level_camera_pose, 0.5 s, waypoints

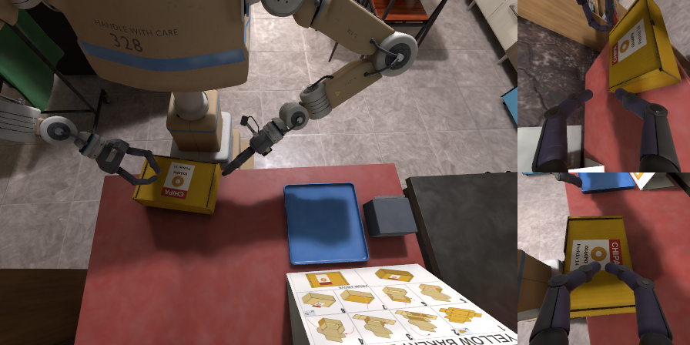R -267 662 255, 70 70 -17, -22 -2 -98, 5, tips 0 -12 144, 0 9 144. L -57 635 263, -76 38 -53, 2 83 56, 33, tips 0 25 146, 0 -24 146. Base. Camera 800, 4 93 37, 100 -5 0
R433665314570570483478498402005t500500500i500500500 L486659316424538447502583556033t500500500i500500500 B500500500

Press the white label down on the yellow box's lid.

R445676316570569481475498403000t500512497i500485495 L474664320422547459507572569018t500492498i500511498
